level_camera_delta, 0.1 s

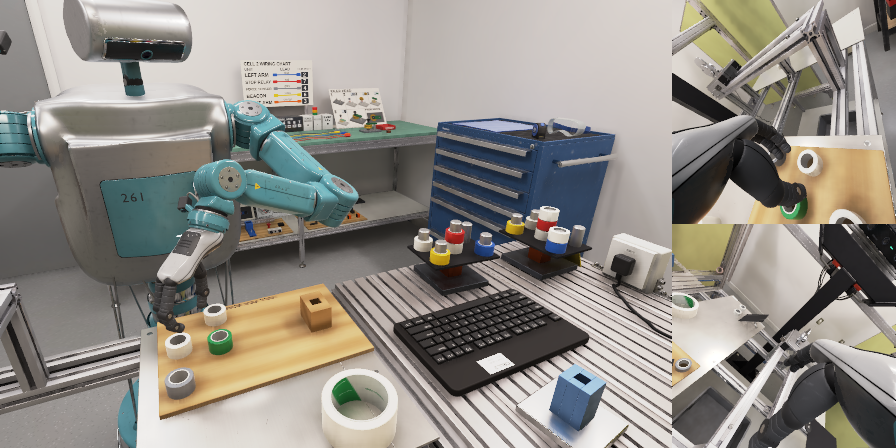R -436 113 399, 0 100 0, 43 0 -90, 96, tips 15 -12 123, 21 106 124, 4 106 125. L -244 371 524, 0 100 1, 35 -1 94, 48, tips 15 -16 124, 24 -78 126, 6 -78 126. Camera 453, 0 38 92, 100 0 0

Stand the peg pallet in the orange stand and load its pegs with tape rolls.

R500500500 L480513490499500500500t500500500m500500500
